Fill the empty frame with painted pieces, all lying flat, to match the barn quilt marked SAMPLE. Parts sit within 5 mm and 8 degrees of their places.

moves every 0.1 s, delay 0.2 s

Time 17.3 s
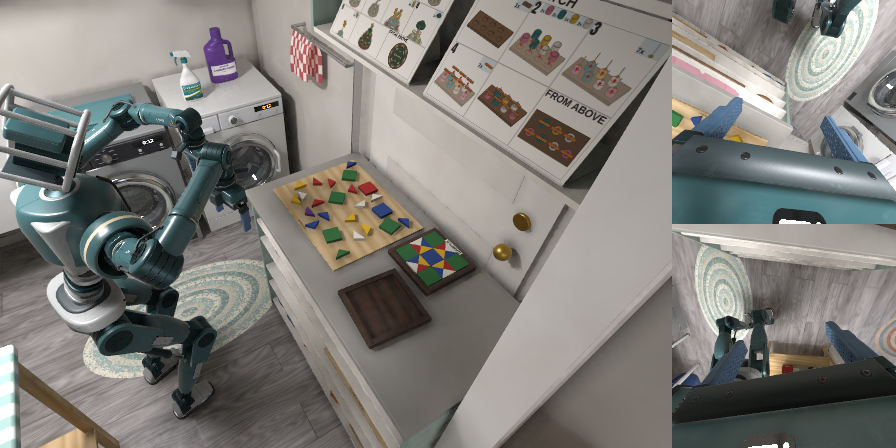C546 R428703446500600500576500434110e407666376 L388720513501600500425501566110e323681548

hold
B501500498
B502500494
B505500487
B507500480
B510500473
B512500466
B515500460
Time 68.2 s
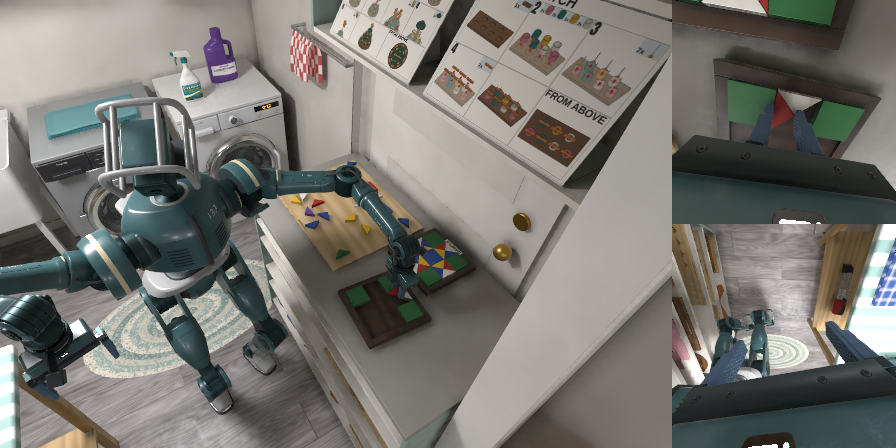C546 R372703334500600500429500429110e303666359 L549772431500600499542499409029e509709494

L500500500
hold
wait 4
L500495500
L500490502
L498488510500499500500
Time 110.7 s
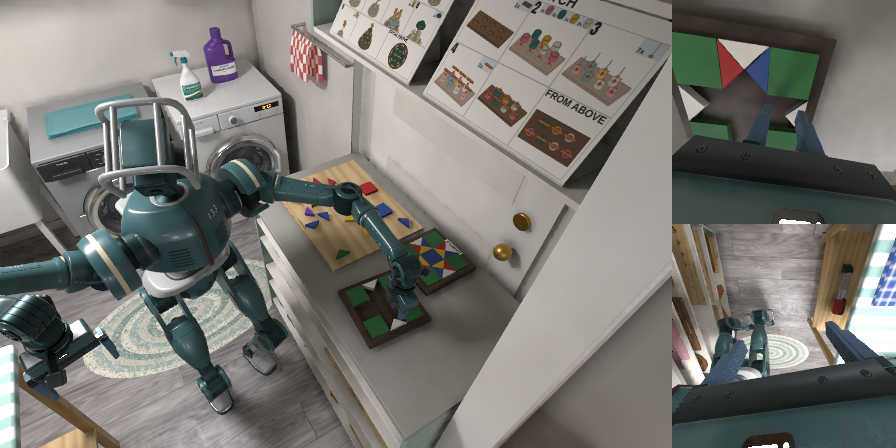C546 R372703334500600500429500429110e303666359 L547767412501600499531499405033e509710477

L511500556500517501500
L511500555500517500500
L510500555501518500500
L511501556501518501500
L511501556500517501500
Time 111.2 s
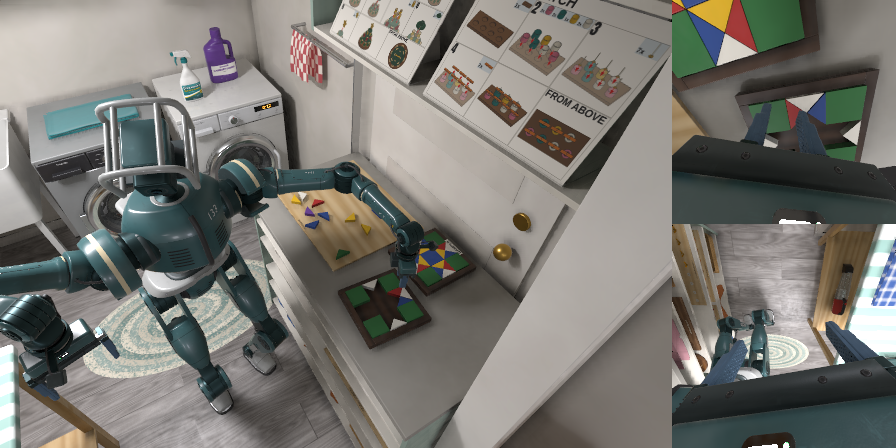C546 R372703334500600500429500429110e303666359 L553766440501600499499499400036e508709502

L511500555500517500500
L510499555500518500500
L511500555500518500500
L511500555500517500500
L511501555501517500500
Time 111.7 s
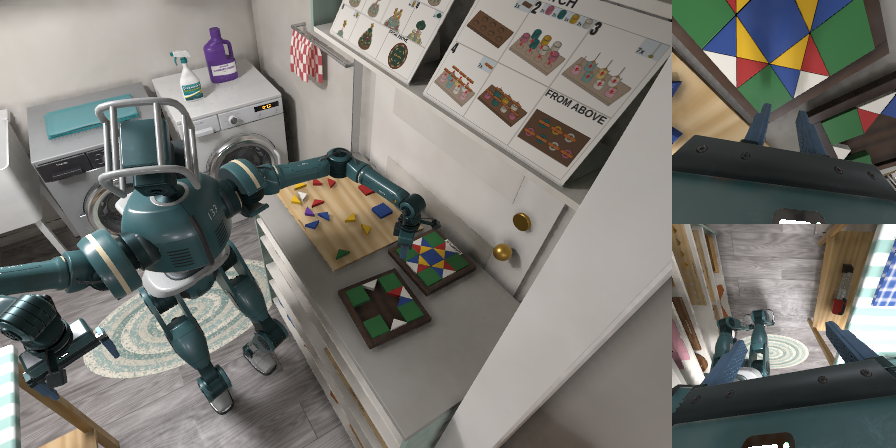C546 R372703334500600500429500429110e303666359 L559766470500600499467499406036e502709519

L511501555501518500500
L511503555500518500500
L510506550500518500500
L508509543500517500500
L506509531500515500500
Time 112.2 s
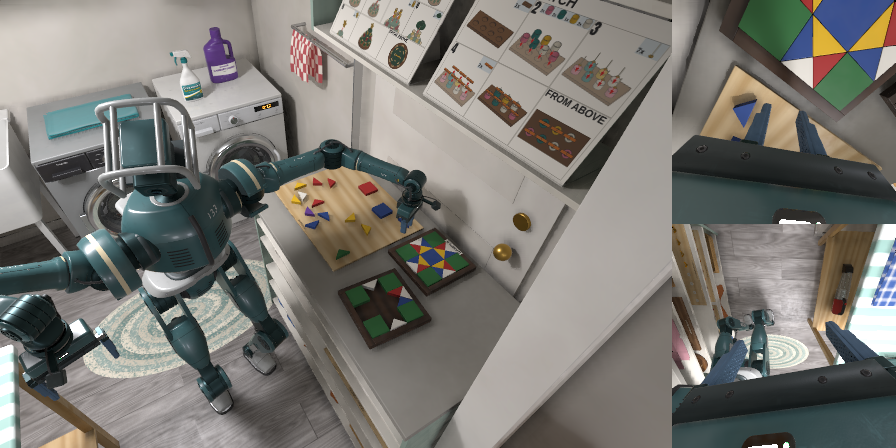C546 R372703334500600500429500429110e303666359 L565766499500600500439500421036e496708530

L504508521500512500500
L502504510
L501501503501502500500
hold
hold
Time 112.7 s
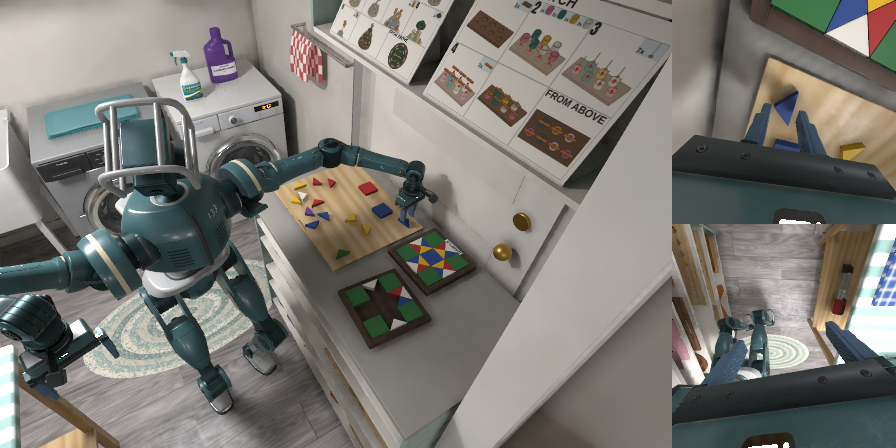C546 R372703334500600500429500429110e303666359 L568770514500600499422500437036e495708531

L500504500
L500507499
L500510500
L500509500
L500506500
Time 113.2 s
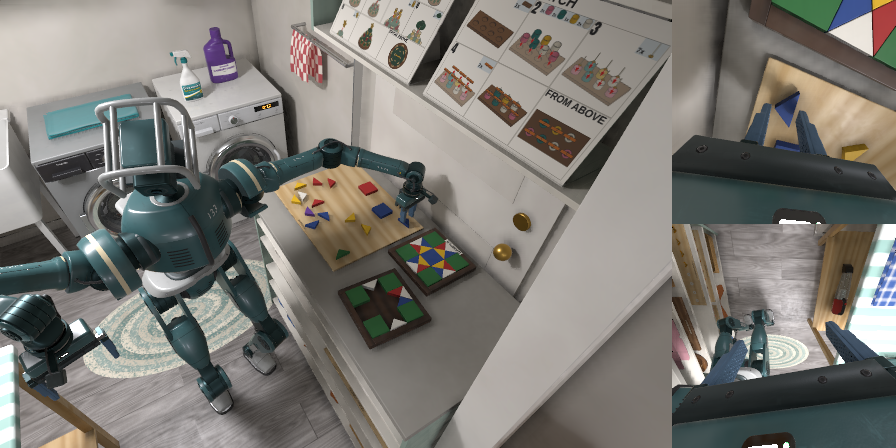C546 R372703334500600500429500429110e303666359 L568772514500600500422500437036e495708531

hold
hold
L500500500500500500491
hold
hold
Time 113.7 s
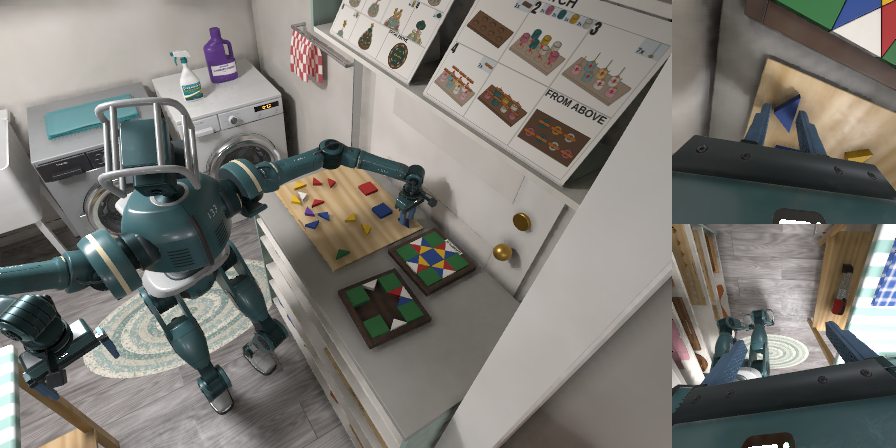C546 R372703334500600500429500429110e303666359 L568774514500600500422500437036e495709531

hold
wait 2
L500491500
L499483498
L497482490500501500500
L495485480500502500500
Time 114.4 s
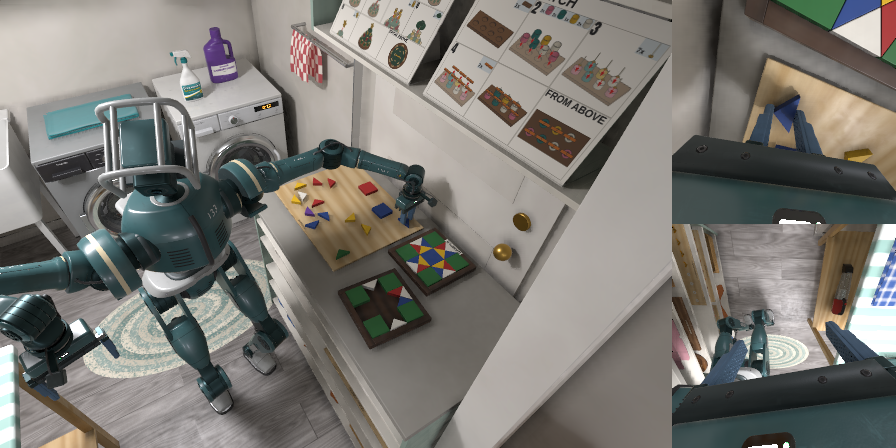C546 R372703334500600499429499429110e303666359 L568773514500600500422500437029e495709531

L492488466500503500500
L489490456500503500500
L487494449500503500500e507497492
L487497447500503500500e508498489
L487500445500504500500e511500484
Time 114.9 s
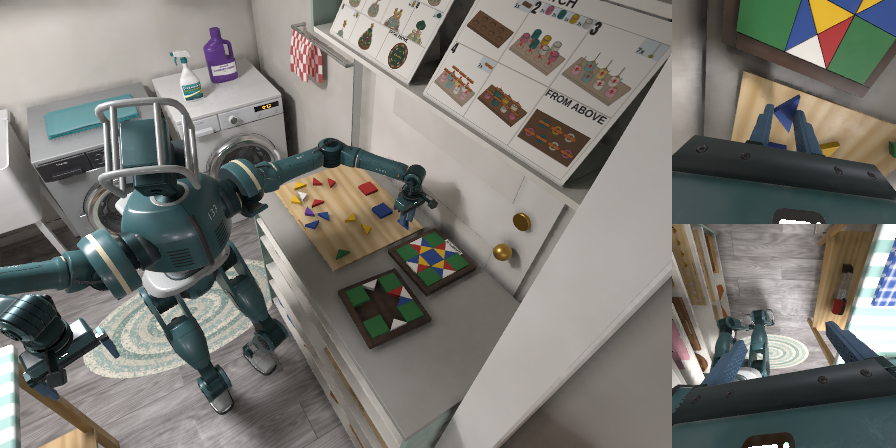C546 R372703334500600499429499429110e303666359 L564765500500600500420500440029e495708531

L486501446500503501500e512501481
L486500446499503501500
L486500446499503500500
L487500446500503500500
L487500446500503500500
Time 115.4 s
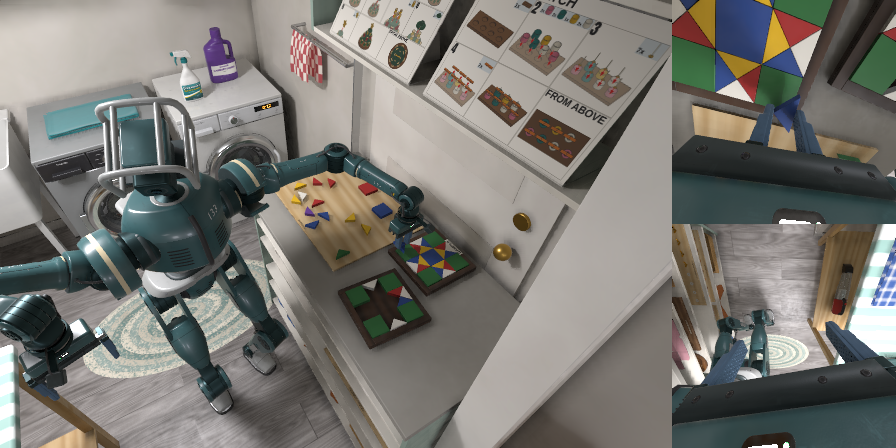C546 R372703334500600500429499429110e303666359 L557765472500600500417500445029e501707522

L487500446500504500500
L486500446500504500500
L486500446500503500500
L487500446499503500500
L487501446499503500500e506498458
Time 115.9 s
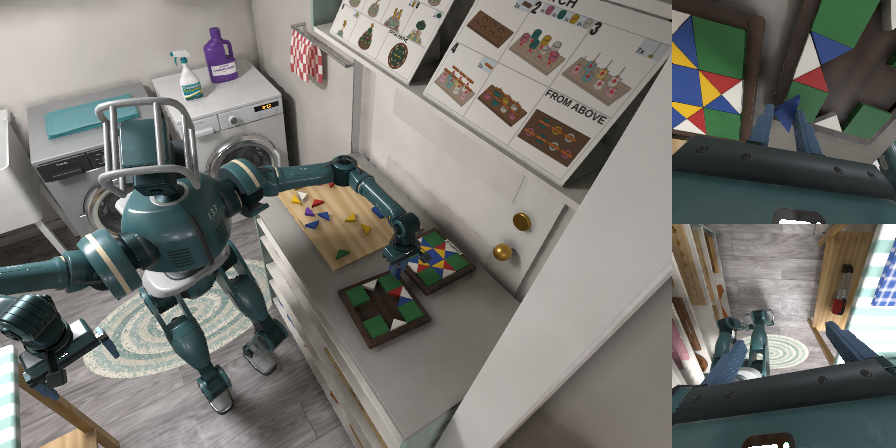C546 R372703334500600499429499429110e303666359 L550765443500600500413500450029e507709505

L487503447500503500500
L488506451500503499500
L489509458500503499500
L492509470499503500500
L495507480
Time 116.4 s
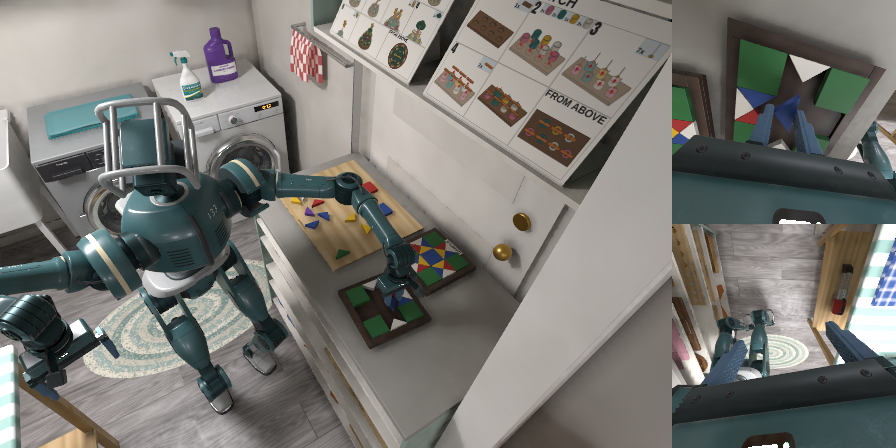C546 R372703334500600499429499429110e303666359 L542766415500600500411500455029e509709483

L498504491500501500500
hold
L500500500
hold
hold
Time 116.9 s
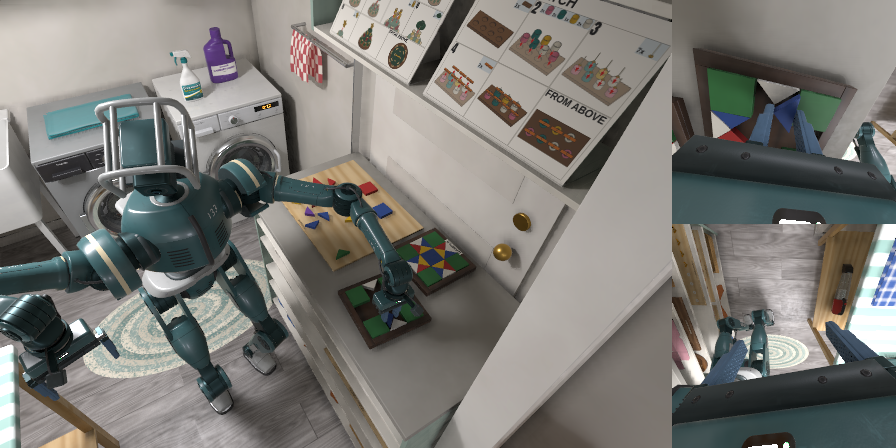C546 R372703334500600499429499429110e303666359 L540769406500600500409500458029e508711474

L501500500499500500500
L501501500
L500504500
L500505500
L500506500
L500506500
L500505498
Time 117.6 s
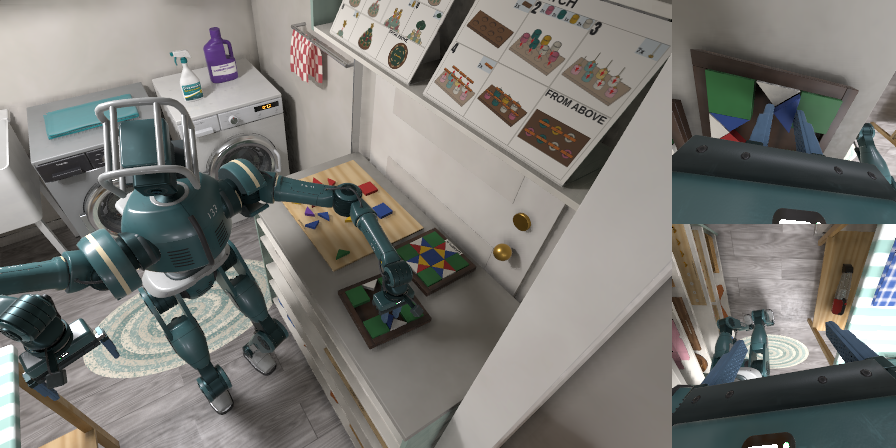C546 R372703334500600500429500429110e303666359 L540771406500600499409500458029e508711475

L500502497
L500500497
hold
hold
L500500500500500500504
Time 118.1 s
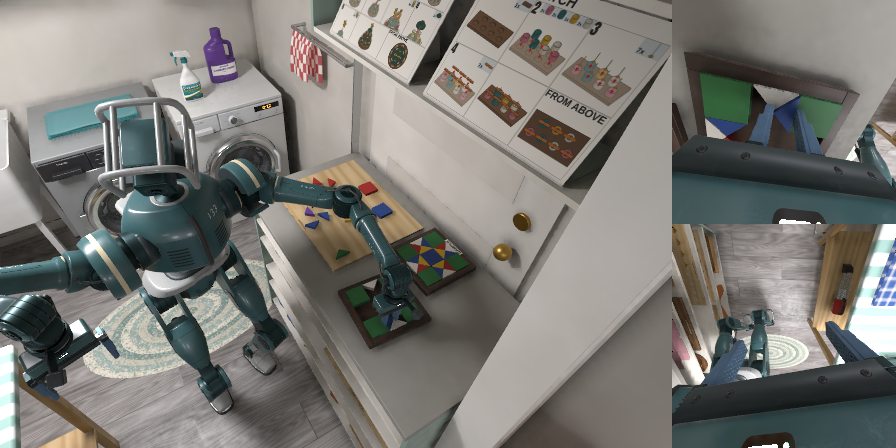C546 R372703334500600500429500429110e303666359 L540772405500600499409500458029e508712473

hold
hold
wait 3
L500495500
L500490502
L499488510
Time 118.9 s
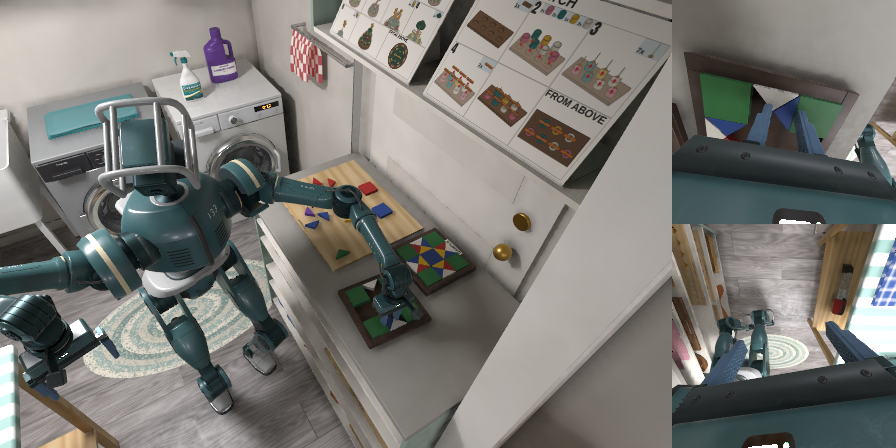C546 R372703334500600500429500429110e303666359 L540772405500600499409500458033e508712473

L498489521500501500503
L496490535
L495492546500501500500
L495496552500501500500
L494499555500502500500
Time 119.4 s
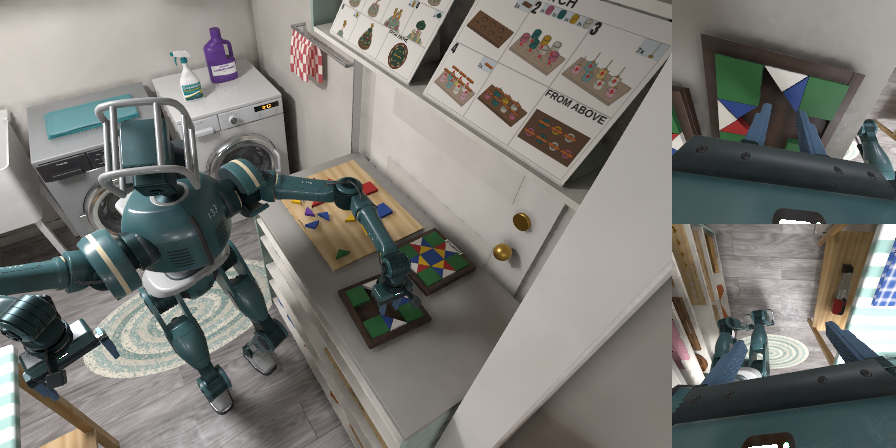C546 R372703334500600500429500429110e303666359 L539767413500600499409500459036e509710483

L494500556
L494500556500501501500
L494500556
L494501556501501501500
L494500555501502501500
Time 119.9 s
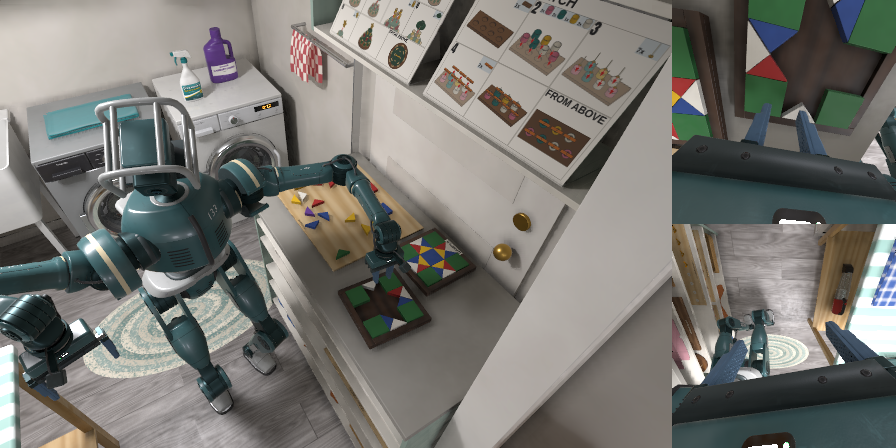C546 R372703334500600500429500429110e303666359 L536766442501600499408500461036e505709511

L494500555
L494500556500501500500
L494501556500501500500
L494501555
L494503554500501501500
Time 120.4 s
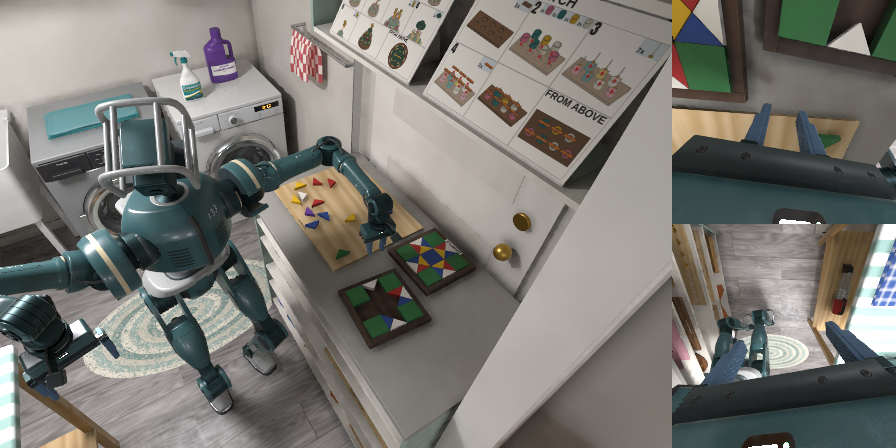C546 R372703334500600500429500429110e303666359 L533766472501600499407500463036e492707535

L495506550500502501500e471497525
L496509543e476501519
L497509531501501500500e481499513
L498508521e488498508
L498505511
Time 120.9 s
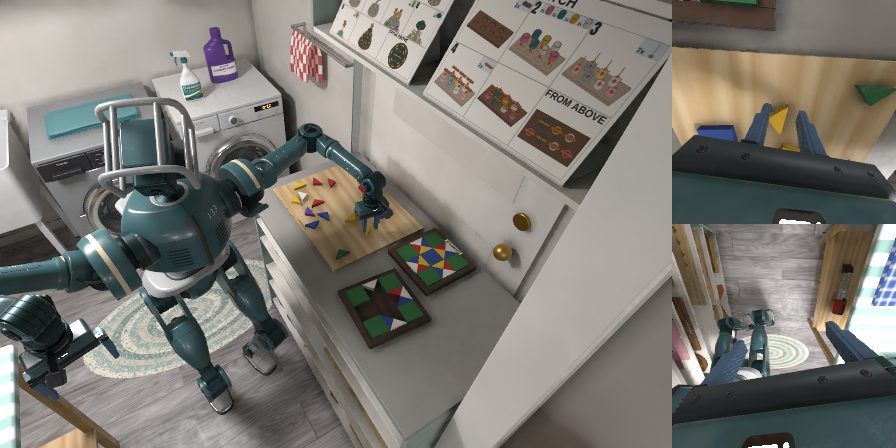C546 R372703334500600500429500429110e303666359 L531768498500600499406500465036e476705550

L500502503500500500500
L500500500
hold
L500500500
L500503499
L500507499
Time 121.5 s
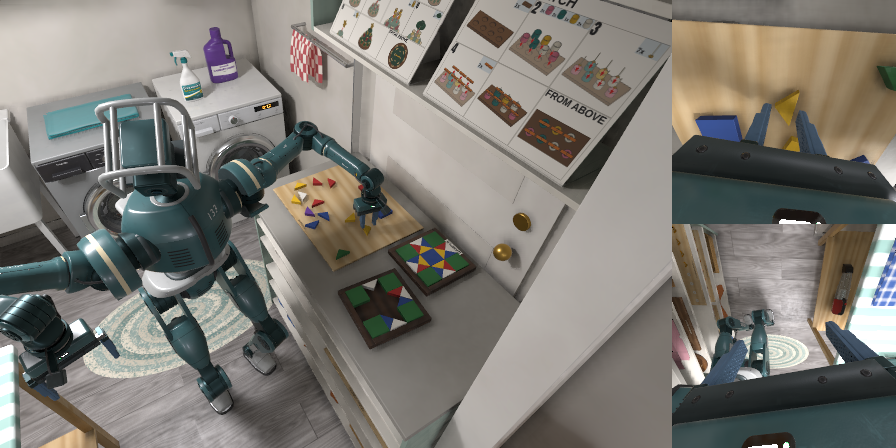C546 R372703334500600500429500429110e303666359 L530770504500600500406500466036e473704552

L500509500
L500509500
hold
L500502500
hold
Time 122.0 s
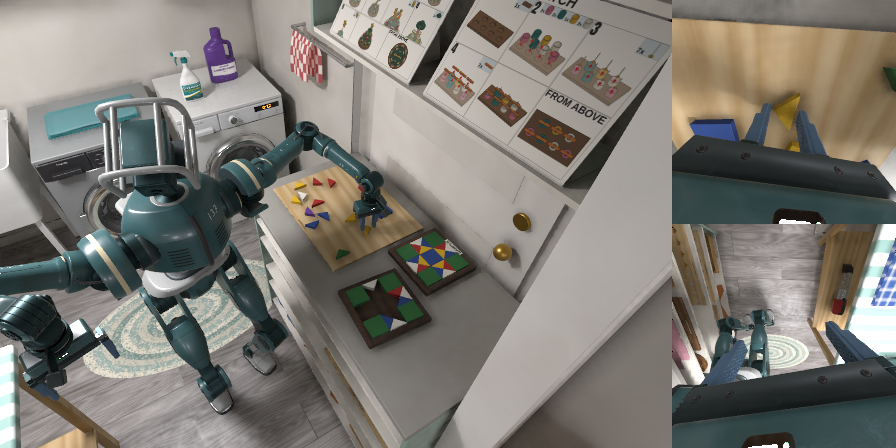C546 R372703334500600499429500429110e303666359 L530774504500600500406500466036e473704551

L500500500500500500491
hold
hold
hold
hold
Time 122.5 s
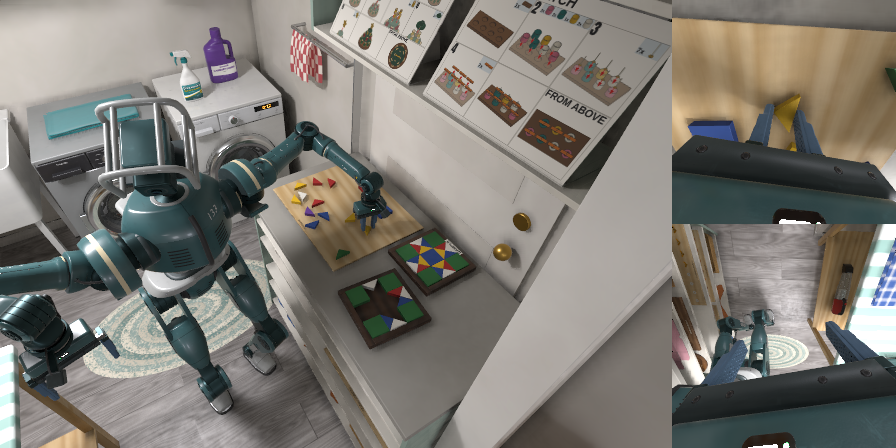C546 R372703334500600500429500429110e303666359 L530774504500600500406500466029e473704551

hold
L500492500
L501484498
L502482491
L504485481
L507487468500499500500
L510489459501498500500
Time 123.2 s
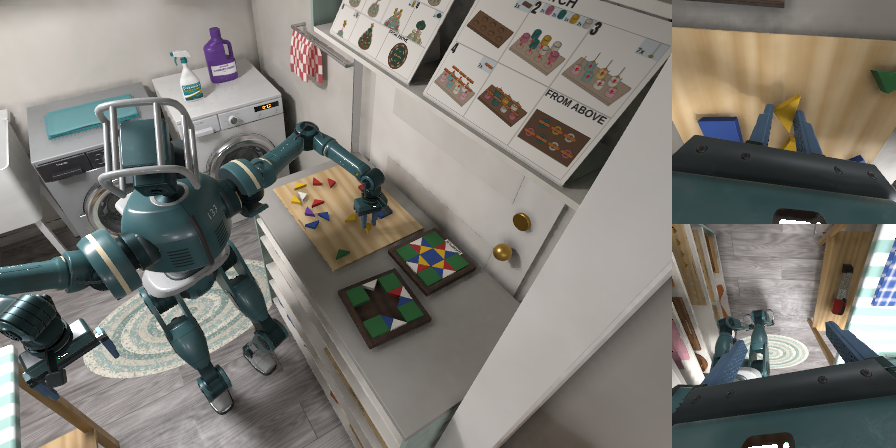C546 R372703334500600499429500429110e303666359 L531768501500600500406500466029e474704551

L510494453
L511498451500499500500
L511500450500498500500
L511500450
L511500450500499500500e528503463
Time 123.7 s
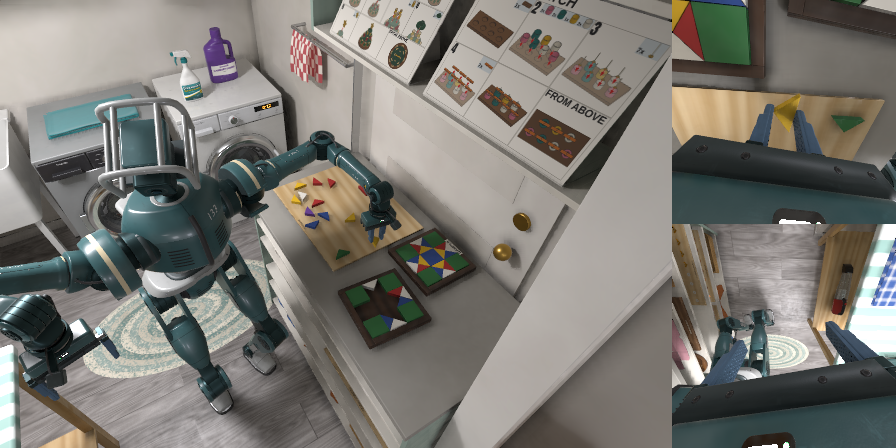C546 R372703334500600499429499429110e303666359 L536764479500600500407500463029e488706540

L511500450e525501461
L511500450499498499500
L511501451
L512501450500499499500
L511503451500499500500
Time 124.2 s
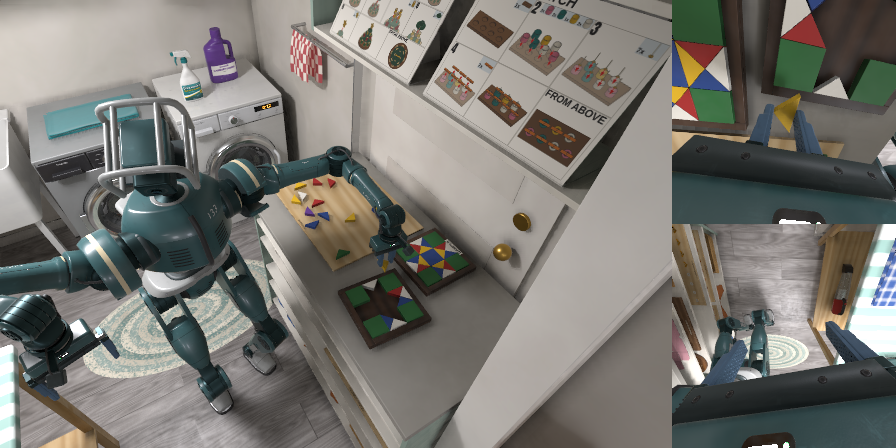C546 R372703334500600499429499429110e303666359 L541765452500600500408500461029e502708519

L509506455500498500500
L508508462
L507508472500499499500
L505506482
L502503491
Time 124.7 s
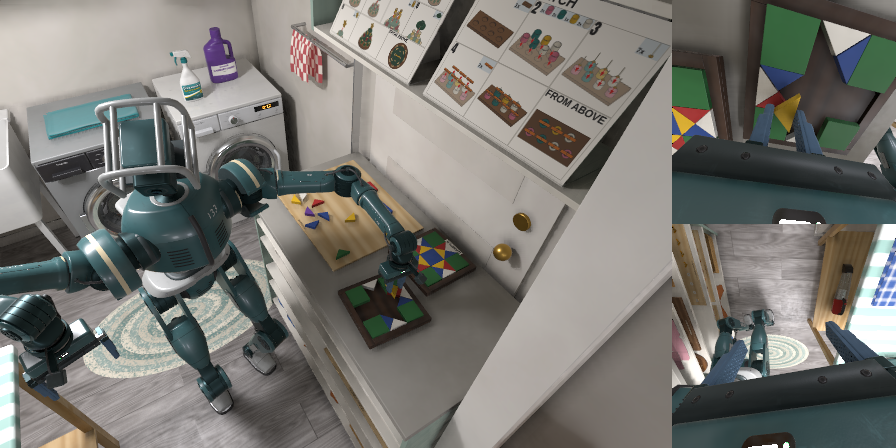C546 R372703334500600499429499429110e303666359 L546767429499600500409500459029e509710496

hold
hold
hold
hold
L500502500499499500500
L501503500
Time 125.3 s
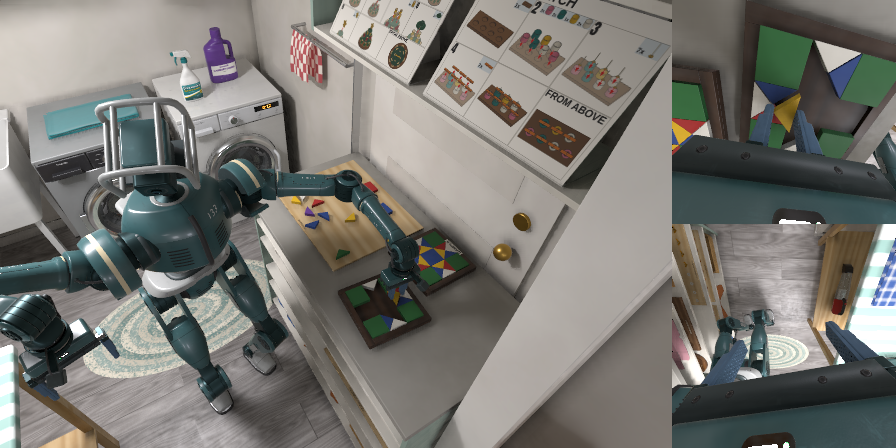C546 R372703334500600499429499429110e303666359 L547768425500600500409500458029e509711490

L501505500
L500506499
L500507500
L500507500
L501505501
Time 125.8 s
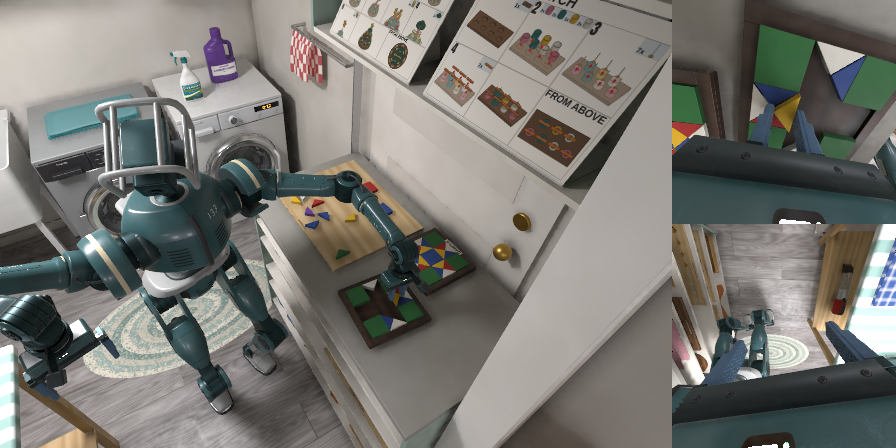C546 R372703334500600500429500429110e303666359 L547771425500600499410500457029e509711490

L502502501
hold
hold
hold
L500500500500500500504
hold
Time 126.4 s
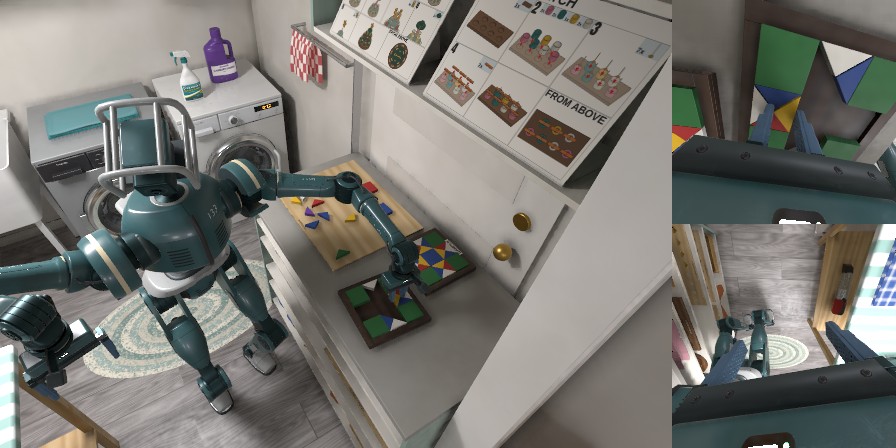C546 R372703334500600500429500429110e303666359 L548772426500600499410500457029e509712490

hold
hold
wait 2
L500490500
L500481500
L500478500
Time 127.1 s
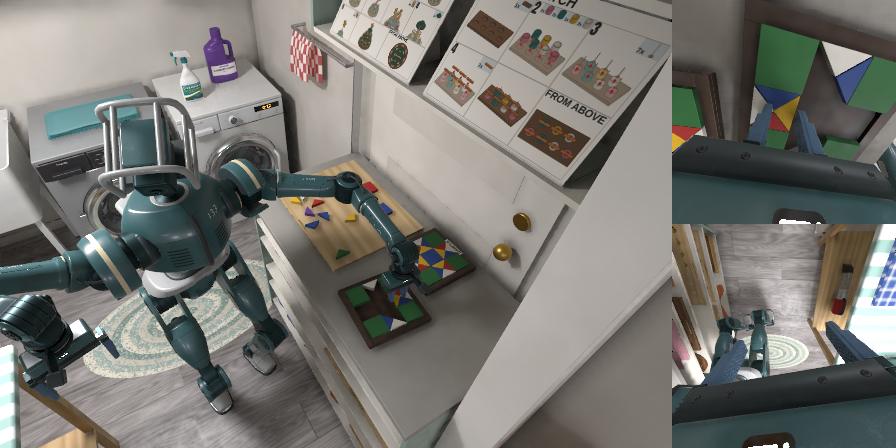C546 R372703334500600500429500429110e303666359 L548772426500600499410500457033e509712490

L500482500
L500489500
hold
hold
hold
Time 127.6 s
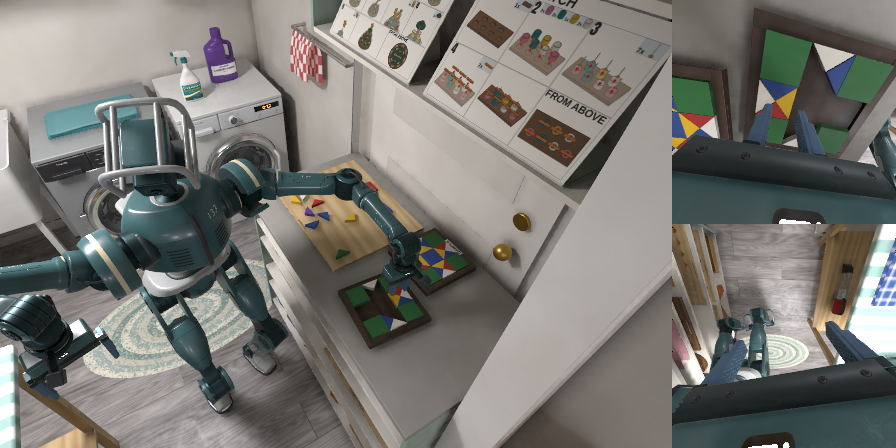C546 R372703334500600500429500429110e303666359 L548764426500600499410500457033e509709491

B501499503
B505496512
B510491526
B516486540
B521482553
B526479563
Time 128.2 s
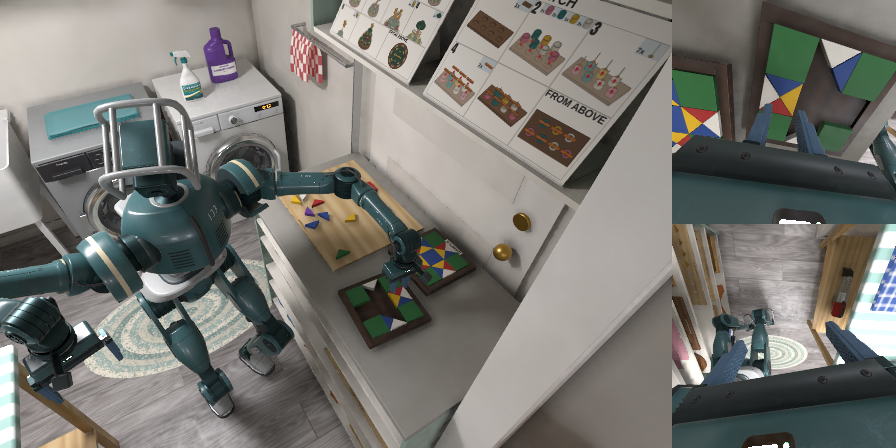C546 R376703331500600499432499427110e306666354 L549763429500600499411500454033e508709493

B529476570
B530475574
B531475576
B531475576
B529476572
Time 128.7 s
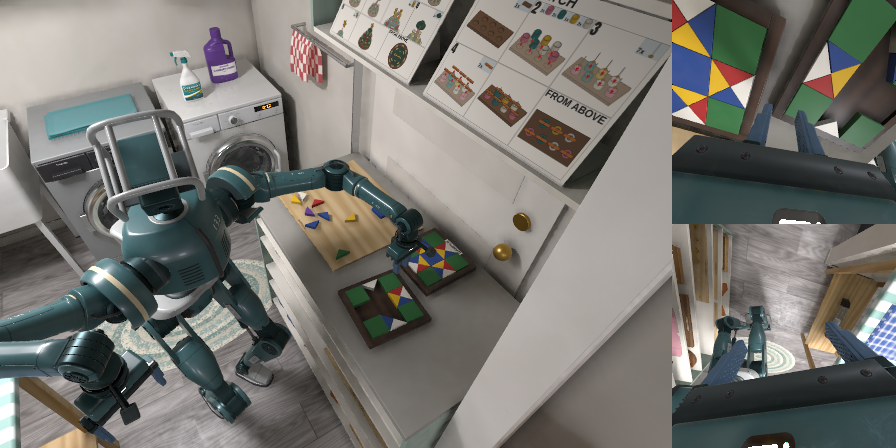C546 R408703315500600500451499413110e334666322 L553763451500600499424500435033e498709503

B526478566
B523481557
B519485546
B513489534
B507493520
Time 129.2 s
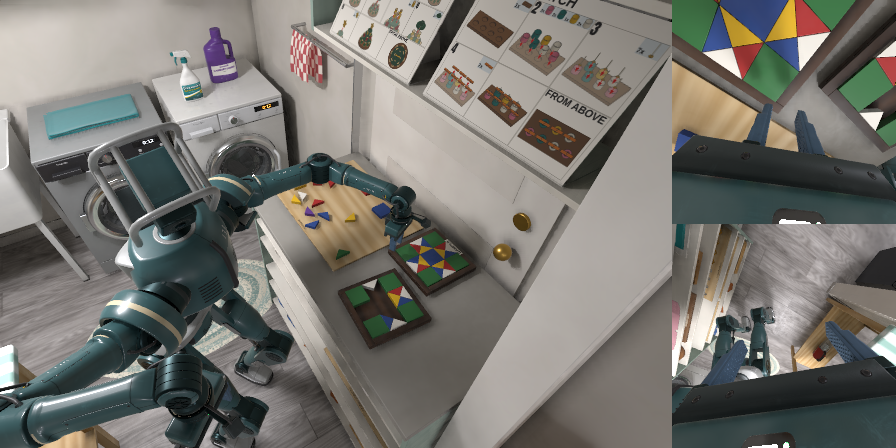C546 R445703307500600500474500403110e372666295 L551763475500600499443500418033e485709512

hold
hold
hold
hold
hold
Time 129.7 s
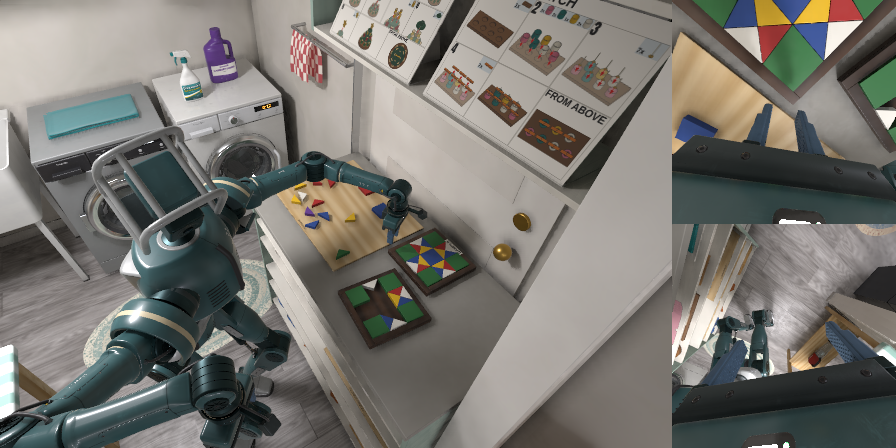C546 R455703307500600500481500402110e383666290 L550763481500600500448500414033e482709514

L495500508500503500500
L489500518500506500503
L482501530500508500500
L477501538500510500500
L474501544500511500500
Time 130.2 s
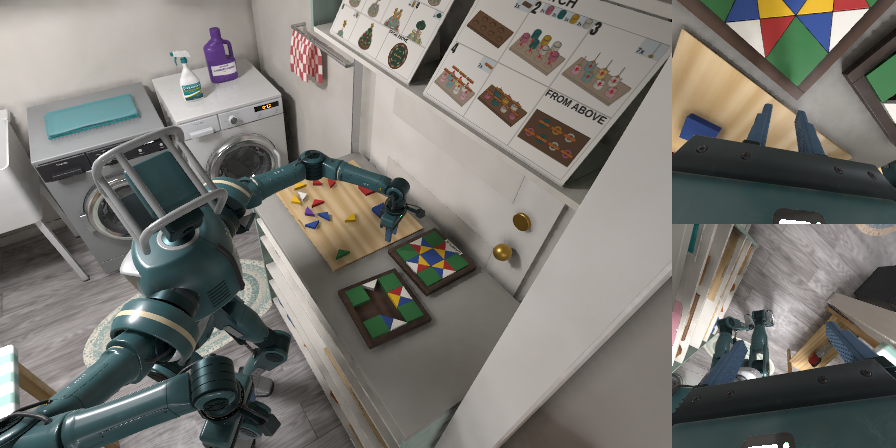C546 R455703307500600500481500402110e383666290 L548764484500600500445500417033e479709517

L473501545500511501500
L472502546500510501500
L472502546500510501500
L473501546500510500500
L473501545499511500500
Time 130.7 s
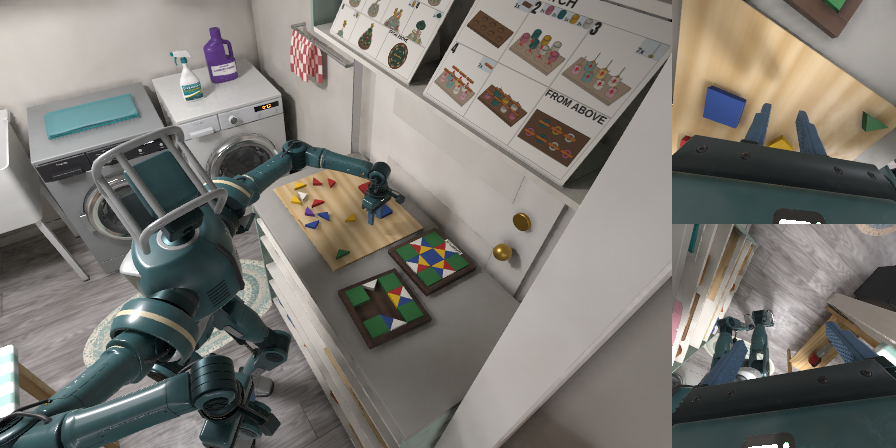C546 R455703307500600500481500402110e383666289 L535764507500600500430500428036e463709531

L472501546500511501500
L472501546500510501500
L473501546500510500500
L473501546500510500500
L473501546500510500500
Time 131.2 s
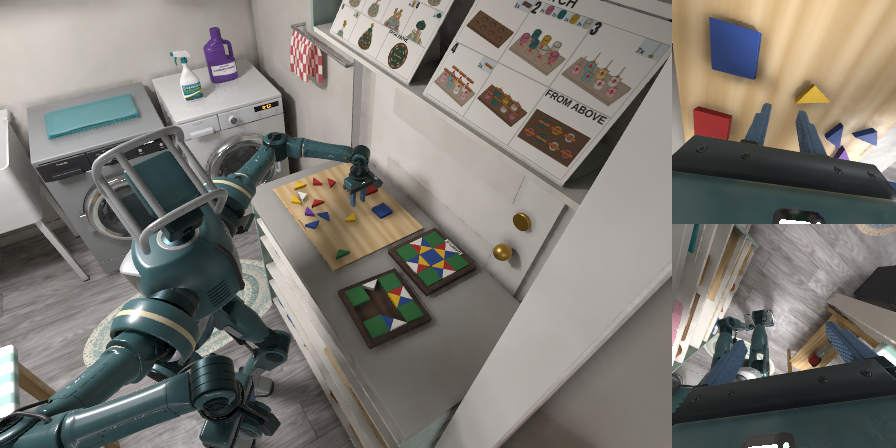C546 R455703307500600500481500402110e383666289 L520765531500600500418500443036e445707540

L473502546500510500500
L473503546500511500500
L473504545500511500500
L475506541500511500500
L478508535500510501500e490501502
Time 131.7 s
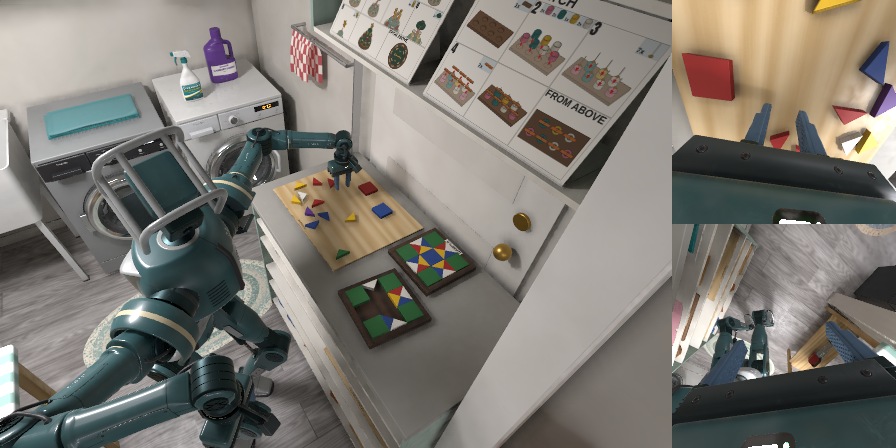C546 R455703307500600500481500402110e383666289 L506766556500600500408500460036e432705543

L484508526500509501500e495503501
L491505517501507500500
L495503509
L498501503
L500500500500500500500
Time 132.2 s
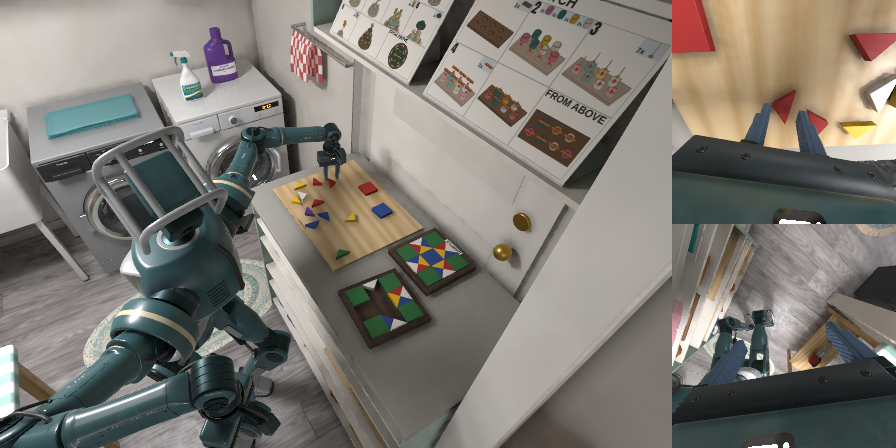C546 R455703307500600499481500402110e383666290 L496769572500600500403500476036e427705544

hold
L501501500
L503504499500501500500
L505507497
L505508497500501500500
L503508499
